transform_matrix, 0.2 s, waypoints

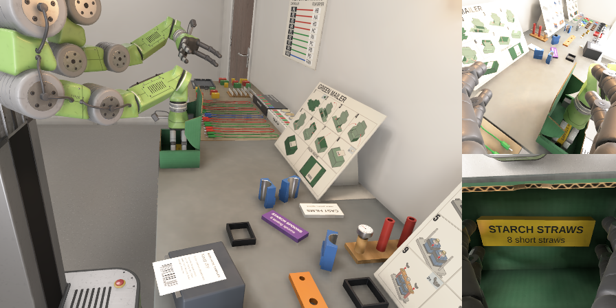R 388 129 872, 0 0 -100, 1 100 0, 126, tips 18 -79 144, 18 79 143, -18 79 144, -18 -78 144. L 482 270 1176, 44 -84 -32, -86 -50 14, 120, tips 18 68 147, 18 -68 147, -18 -68 147, -18 68 147. Base. Camera 350 -949 1353, 19 89 -41, 98 -18 7
right matrix: -1.000 0.008 -0.002 0.388 0.008 1.000 0.003 0.129 0.002 0.003 -1.000 0.872; gripper: 0.126; thumb: 0.018 -0.079 0.144; index: 0.018 0.079 0.143; middle: -0.018 0.079 0.144; ring: -0.018 -0.078 0.144
left matrix: 0.275 -0.857 0.435 0.482 -0.211 -0.496 -0.843 0.270 0.938 0.140 -0.317 1.176; gripper: 0.120; thumb: 0.018 0.068 0.147; index: 0.018 -0.068 0.147; middle: -0.018 -0.068 0.147; ring: -0.018 0.068 0.147
base: 0.000 0.000 0.000

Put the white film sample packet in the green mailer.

right matrix: -1.000 0.008 -0.002 0.387 0.008 1.000 0.004 0.129 0.002 0.004 -1.000 0.889; index: 0.018 0.080 0.143; middle: -0.018 0.080 0.144
left matrix: 0.275 -0.857 0.435 0.482 -0.212 -0.496 -0.842 0.271 0.938 0.139 -0.318 1.176; gripper: 0.121; thumb: 0.018 0.069 0.147
